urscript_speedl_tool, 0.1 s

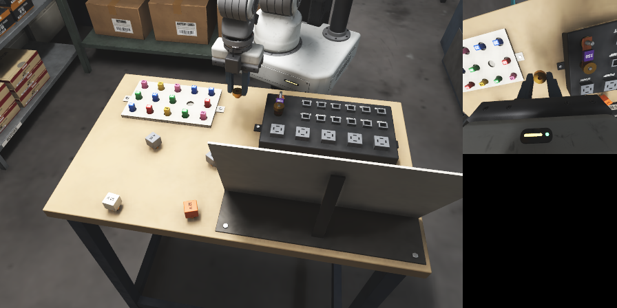R 6 572 703, -1 100 -1, 95 1 -31, 26. Base. Camera 679, -1 76 65, 100 2 0

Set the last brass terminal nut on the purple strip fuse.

speedl(in_tool([0.073, 0.197, -0.026, 0.02, 0.00, -0.68]), a=5)
rq_move(255)
set_base([0.000, 0.000, 0.00])
